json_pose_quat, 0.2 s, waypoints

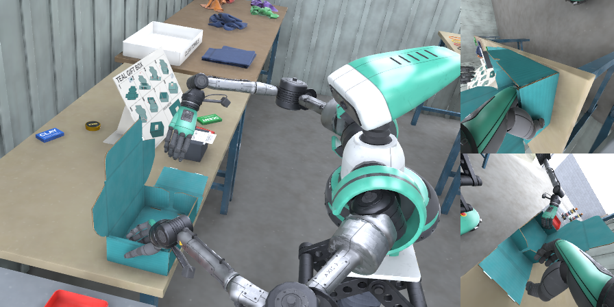R 580 -165 951, 18 3 -98, -10 99 1, 47, tips 15 16 124, 21 78 125, 4 78 125, -12 78 121, -28 80 110. L 606 194 841, 78 9 -62, 17 92 34, 4, tips 15 -36 124, 21 -57 124, 4 -52 122, -12 -53 122, -28 -54 110. Base. Camera 306 1053 1683, 8 -86 -50, -98 -17 12
{"right": {"position": [0.580, -0.165, 0.951], "rotation": [0.092, -0.051, 0.994, 0.011], "gripper": 0.047, "thumb": [0.015, 0.016, 0.124], "index": [0.021, 0.078, 0.125], "middle": [0.004, 0.078, 0.125], "ring": [-0.012, 0.078, 0.121], "little": [-0.028, 0.080, 0.110]}, "left": {"position": [0.606, 0.194, 0.841], "rotation": [0.416, 0.152, 0.888, 0.123], "gripper": 0.004, "thumb": [0.015, -0.036, 0.124], "index": [0.021, -0.057, 0.124], "middle": [0.004, -0.052, 0.122], "ring": [-0.012, -0.053, 0.122], "little": [-0.028, -0.054, 0.110]}, "base": [0.000, 0.000, 0.000]}

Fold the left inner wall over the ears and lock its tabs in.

{"right": {"position": [0.581, -0.169, 0.955], "rotation": [0.079, -0.047, 0.996, 0.008]}, "left": {"position": [0.608, 0.207, 0.833], "rotation": [0.411, 0.154, 0.890, 0.126], "gripper": 0.000, "thumb": [0.018, -0.065, 0.110], "index": [0.020, -0.040, 0.117], "middle": [0.004, -0.047, 0.120]}, "base": [0.000, 0.000, -0.001]}
